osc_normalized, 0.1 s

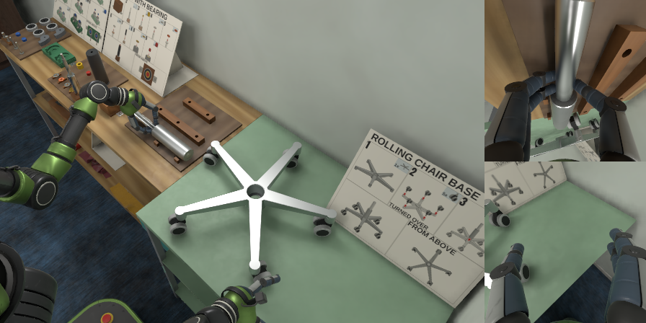R 451 -434 144, 64 -51 -57, -62 -79 0, 126, tips 0 -75 146, 12 74 147, -12 74 147. L 664 335 37, 24 -34 -91, 97 -1 26, 21, tips 0 19 145, 12 -18 146, -12 -19 147. Base. Camera 197 -565 1033, 45 43 -78, 68 -73 -1

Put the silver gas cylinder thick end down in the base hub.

[0.000, 0.000, 0.000, 0.000, 0.000, 0.000, -1.00, 0.000, 0.000, 0.000, 0.000, 0.000, 0.000, 0.000, 0.000, 0.000, 0.001, -0.006, 0.034, 0.043, -0.004, -0.001, 0.90, 0.000, 0.000, 0.000, 0.000, 0.000, 0.000, 0.000, 0.000, 0.000, 0.000, 0.000, 0.000]
